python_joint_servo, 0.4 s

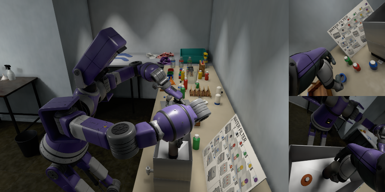R joints 122 33 -88 70 131 -102 -94, 495 -129 253, 0 0 -100, -74 67 1, 46, tips 15 16 124, 24 77 126, 6 77 126, -10 41 66. L joints 119 65 -84 123 68 -73 52, 496 201 234, 0 1 -100, -99 17 0, 23, tips 17 -20 106, 17 -73 108, 6 -44 74, -10 -40 66. Torso joints 436. Base. Camera 507 -847 818, -16 89 -43, 99 16 -4
right.servo_j([2.129, 0.578, -1.543, 1.225, 2.286, -1.776, -1.647])
right.gripper.move(0.046)
right.move_thumb(0.015, 0.016, 0.124)
right.move_index(0.024, 0.077, 0.126)
right.move_middle(0.006, 0.077, 0.126)
right.move_ring(-0.010, 0.041, 0.066)
left.servo_j([2.081, 1.126, -1.474, 2.145, 1.184, -1.271, 0.900])
left.gripper.move(0.023)
left.move_thumb(0.017, -0.020, 0.106)
left.move_index(0.017, -0.073, 0.108)
left.move_middle(0.006, -0.044, 0.074)
left.move_ring(-0.010, -0.040, 0.066)
torso.move(0.436)
base.move(0.000, 0.000, 0.000)

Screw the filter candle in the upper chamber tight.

right.servo_j([2.127, 0.574, -1.545, 1.222, 2.281, -1.772, -1.646])
right.move_middle(0.007, 0.077, 0.126)
left.gripper.move(0.024)
left.move_index(0.017, -0.074, 0.108)
left.move_middle(0.006, -0.044, 0.073)
